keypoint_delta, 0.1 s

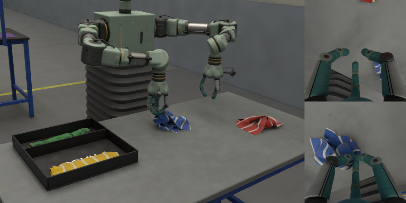R 44 585 1476, 0 100 0, -89 0 46, 3, tips 0 -10 146, 6 4 145, -9 7 146. L 301 538 1614, 0 100 1, 28 1 -96, 35, tips 0 26 147, 22 -13 147, -22 -13 147. Base. Camera 655, 1 34 94, 100 -4 0

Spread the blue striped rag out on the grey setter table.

R463514511521501492479501510t500524484i473483476m529481475 L479505466500501504502501496i500500500m500500500 B500500500
